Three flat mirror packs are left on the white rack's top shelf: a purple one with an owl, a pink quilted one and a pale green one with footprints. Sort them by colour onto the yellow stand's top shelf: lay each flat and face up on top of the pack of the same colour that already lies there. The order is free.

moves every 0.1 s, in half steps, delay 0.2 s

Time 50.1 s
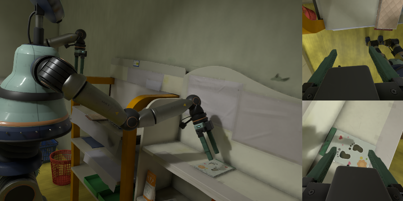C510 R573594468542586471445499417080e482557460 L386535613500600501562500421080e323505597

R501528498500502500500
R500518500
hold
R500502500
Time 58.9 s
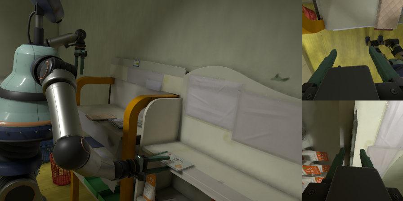C510 R527602470588500547500400500037e452562386 L386535613500600501562500421080e323505597

hold
R500500500500500500494
hold
R500500500500500500494
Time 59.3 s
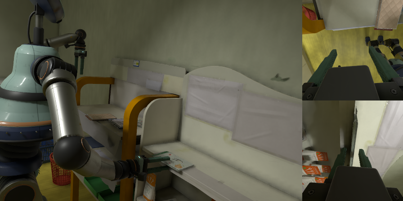C510 R527602470588500547500400500025e452562386 L386535613500600501562500421080e323505597

hold
R500500500500500500494
hold
R500500500500500500495
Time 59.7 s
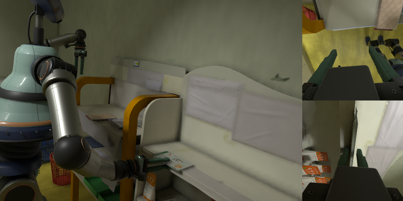C510 R527602470588500547500400500013e452562386 L386535613500600501562500421080e323505597

hold
R500500500500500500497
hold
hold
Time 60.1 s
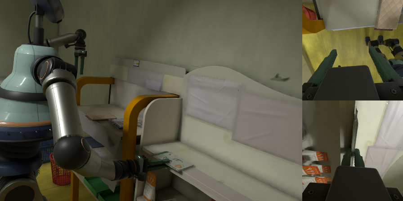C510 R527602470588500547500400500008e452562386 L386535613500600501562500421080e323505597

hold
R498492499
R497482501
R497460508503502499500
R499436516507504497500
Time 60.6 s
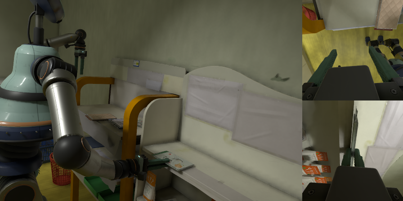C510 R527600470588500547500400500008e453561386 L386535613500600501562500421080e323505597

R500418526508506495500
R501406534508506495500
R502400537508506495500e520498510
R500402536508506495500e522502514
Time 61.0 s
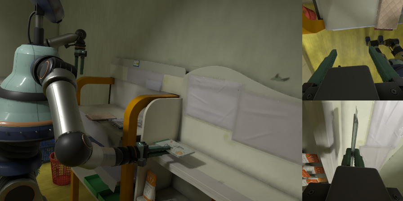C510 R527583476590496544498400495008e454559385 L386535613500600501562501421080e323505597

R496402536509504494500e518508519
R493400536509504494500e520514525
R491404539507504497500
R486406543507502497500
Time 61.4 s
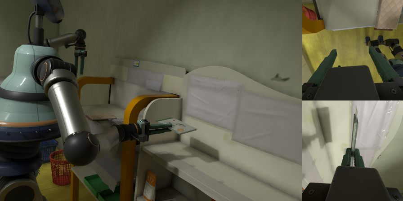C510 R526561483591490540494401489008e459561389 L386535613500600501562501421080e323505597

R480410549
R475416553504498498500
R468424560501494498500
R461432567500494500500e537526589
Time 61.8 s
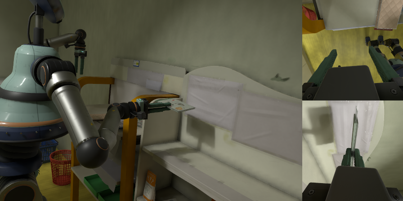C510 R522542494591488538493401485008e465568402 L386535613500600501562501421080e323505597

R455444573497492501500e532524605
R452454581494490501500e524522614
R449464586493490503500e516514618
R449474586493490503500e508506615
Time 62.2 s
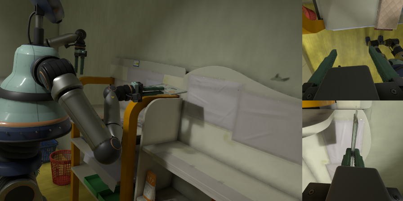C510 R512529510589490544495401487008e472573425 L386535613500600501562501421080e323505597

R449484586491490503500e501500608
R448492590491492503500e495496607
R450500591490492505500
R453508591488492507500
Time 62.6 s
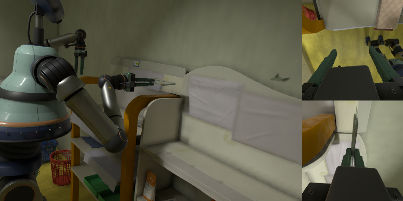C510 R501525530586496550499400493008e472574450 L386535613500600501562501421080e323505597

R455518590488492507500
R459528588487494508500
R463542586485494509500
R470556578483494511500
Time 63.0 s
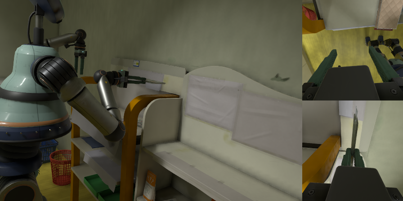C510 R491529550584506554505400503008e466571469 L386535613500600501562501421080e323505597

R481572566485496512500
R490586556486498515500
R501596542486500515500
R510600528486502515500
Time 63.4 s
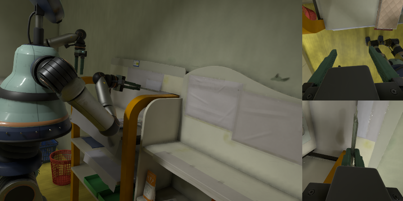C510 R486544565581520555514402515008e460572477 L386535613500600501562501421080e323505597

R517606518486502515500
R520602510486500515500e497512486
R521596504490500512500e501510484
R519582500492502509500
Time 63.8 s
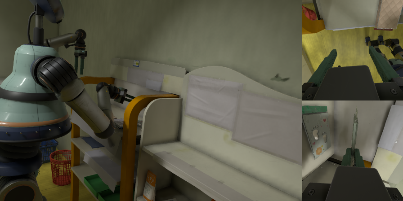C510 R489567570579535551525407526008e457575476 L386535613500600501562500421080e323505597

R510558499493502507500
R504534498497500505500
R503514499
hold
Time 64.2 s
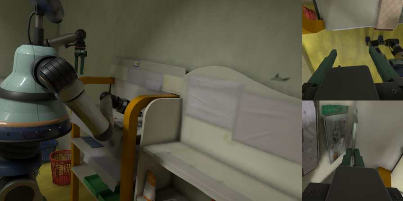C510 R492581570577541548530409530008e456576473 L386535613500600501562500421080e323505597

hold
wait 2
R498506499
R497514501
R500518500
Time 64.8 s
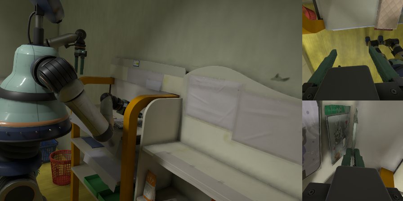C510 R492581570577542548530409530008e456577473 L386535613500600501562500421080e323505597

R500516500501500498521
R500510500
hold
hold
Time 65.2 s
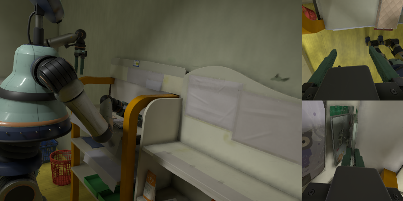C510 R492585570577541548530409529013e455578472 L386535613500600501562500421080e323505597

hold
R500500500
R500500500497500501500
R500502500494500506500
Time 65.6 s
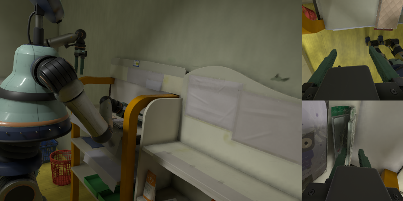C510 R492585570577541548529409529029e455578472 L386535613500600501562500421080e323505597

R498504499491500511500
R497508498485500516500
R496510495480500520500
R491508492482500517500
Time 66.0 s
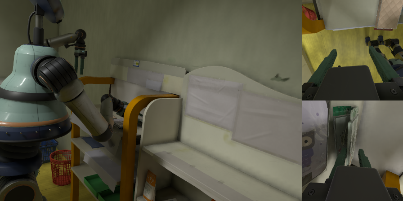C510 R492586570574550545536414536029e455576475 L386535613500600501562500421080e323505597

R486506488488500511500e510490507
R482502484494500506500
R479496477498500503500
R474482474
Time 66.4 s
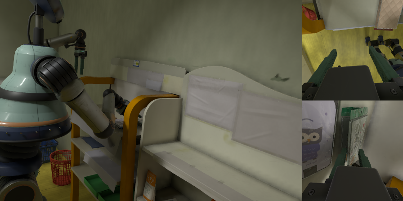C510 R489587567569561539544422544029e456574476 L386535613500600501562500421080e323505597

R474470471
R476470475
R482478484
R491488492
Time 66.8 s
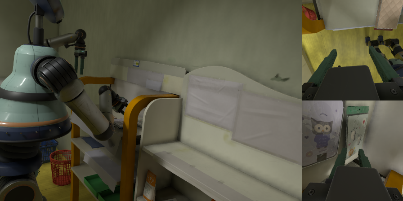C510 R484582561568561540544422544029e456576474 L386535613500600501562500421080e323505597

hold
hold
hold
R495490504500500500523
R490476508500500500540
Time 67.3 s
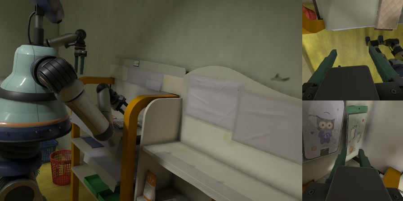C510 R482581560568561539544422544029e456576474 L386535613500600501562500421080e323505597

R482460510500500500540e502480525
R475448512500500500540e504470534
R472442517500500500532
R473444516
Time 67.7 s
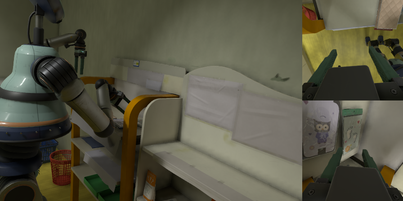C510 R479572562568561539544422544057e456572480 L386535613500600501562500421080e323505597

R478456512
R487472508
R495488504
hold
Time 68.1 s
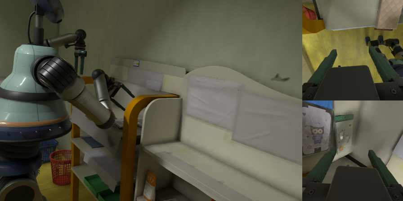C510 R474563565568562539544422544080e454567487 L386535613500600501562500421080e323505597

hold
hold
hold
hold
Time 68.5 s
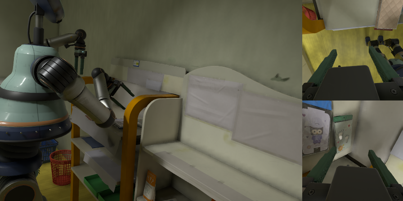C510 R474562565568561539544422544080e454566487 L386535613500600501562500421080e323505597

hold
hold
hold
hold
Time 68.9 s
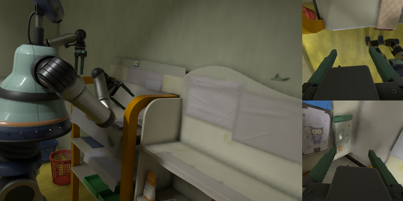C510 R474562565568561539544422544080e454566487 L386535613500600501562500421080e323505597

done
